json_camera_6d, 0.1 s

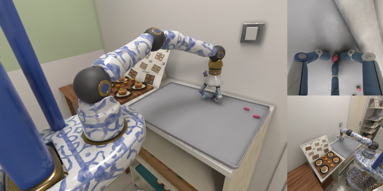R 381 18 858, 12 88 46, 93 6 -36, 28, tips 0 -22 133, 19 11 133, -19 11 132. Base. Camera 460, -11 -88 -46
{"arm": {"position": [0.381, 0.018, 0.858], "rotation": [0.344, -0.468, 0.814, 0.932, 0.063, -0.357], "gripper": 0.028, "thumb": [0.000, -0.022, 0.133], "index": [0.019, 0.011, 0.133], "middle": [-0.019, 0.011, 0.132]}, "base": [0.000, 0.000, 0.000]}

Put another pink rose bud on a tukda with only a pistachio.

{"arm": {"position": [0.382, 0.022, 0.860], "rotation": [0.343, -0.469, 0.814, 0.932, 0.062, -0.357], "gripper": 0.027, "thumb": [0.000, -0.022, 0.133], "index": [0.019, 0.011, 0.133], "middle": [-0.019, 0.011, 0.132]}, "base": [0.000, 0.000, 0.000]}
